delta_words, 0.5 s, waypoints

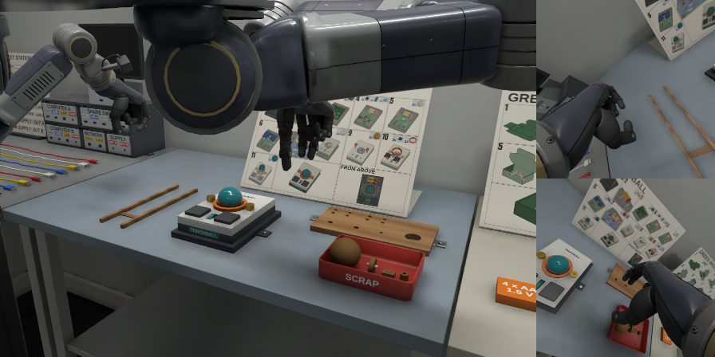R 51 203 726, 0 100 0, 48 0 88, 65, tips 15 7 124, 24 86 125, 6 87 126, -10 41 66, -21 39 60. L -315 229 999, 0 100 0, -48 0 -88, 14, tips 17 -26 107, 17 -67 108, 6 -44 74, -10 -40 66, -22 -39 60. Base. Camera 382, 0 32 95, 100 0 0

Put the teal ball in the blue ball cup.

R right 91 down 8 near 74 tipaway 0 close 1t500500500i500500500m500500500r500500499l500500500 L right 0 tipaway 0 open 1t500500500i500501500m500500500r500500500l500500500 B500500500
